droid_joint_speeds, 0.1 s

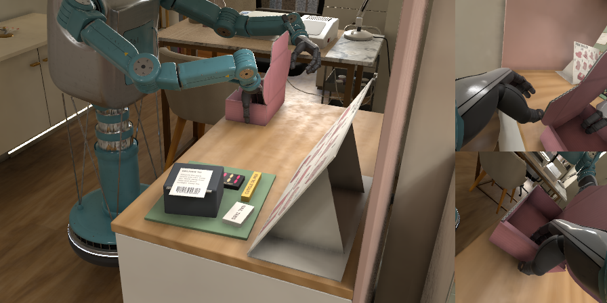R joints 69 15 -46 58 75 -81 -58, 595 -92 839, 0 -4 -100, 7 100 -4, 47, tips 15 17 124, 21 81 126, 4 78 126. L joints 66 25 -33 54 92 -58 10, 686 145 943, -11 -82 -56, -99 14 -1, 40, tips 15 -19 124, 21 -75 126, 4 -74 125. Torso joints 249. Base. Camera 1072 -1476 1486, -33 82 -47, 93 38 1

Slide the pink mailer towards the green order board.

[0.00, 0.01, 0.00, 0.01, 0.00, 0.00, 0.00, 0.48, 0.000, 0.000, 0.000, 0.000, 0.000, 0.000, 0.000, 0.000, 0.000, -0.28, 0.21, -0.02, 0.63, -0.04, -0.01, 0.26, 0.58, 0.000, 0.000, 0.000, 0.000, 0.000, 0.000, 0.000, 0.000, 0.000, 0.000, 0.000, 0.000, 0.00]
